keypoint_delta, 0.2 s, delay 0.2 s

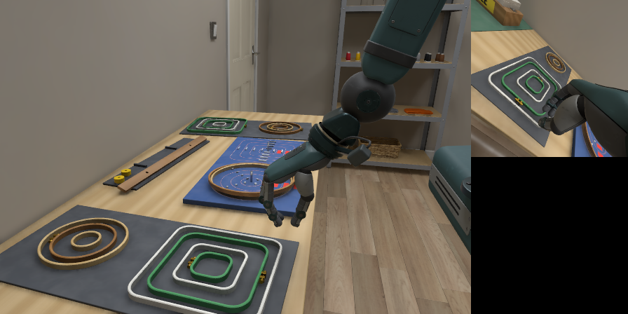R 87 305 537, 4 100 -1, -96 4 28, 13, tips 15 33 124, 21 61 126, 4 61 125. Base. Camera 400, 0 34 94, 100 0 0

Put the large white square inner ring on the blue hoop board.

R500500501500500499500500499t500500500i500500500m500501501 B465500496
